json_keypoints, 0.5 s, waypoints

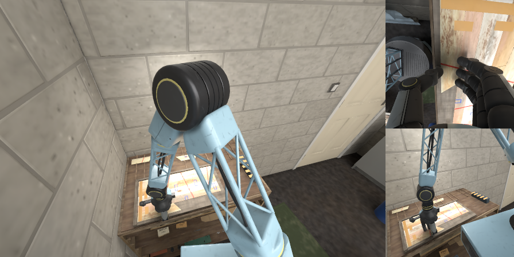R 390 333 56, 9 2 -100, 98 20 9, 29, tips 0 -27 176, 30 25 178, 0 25 178, -30 25 178. Base. Camera 27 199 886, 79 -4 -61, -5 -100 0
{"arm": {"points": [379.8, 330.8, 175.6, 366.2, 328.6, 53.9, 414.3, 338.3, 58.3], "thumb": [0.0, -27.4, 176.3], "index": [30.3, 25.0, 178.3], "middle": [0.0, 25.1, 177.8], "ring": [-30.3, 25.1, 177.9]}, "base": [0.0, 0.0, 0.000]}

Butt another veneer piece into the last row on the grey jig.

{"arm": {"points": [366.5, 337.1, 189.1, 352.8, 334.8, 67.3, 401.1, 344.5, 71.8], "thumb": [0.0, -27.1, 176.5], "index": [30.3, 25.1, 178.2], "middle": [0.0, 25.2, 177.8], "ring": [-30.3, 25.2, 177.8]}}
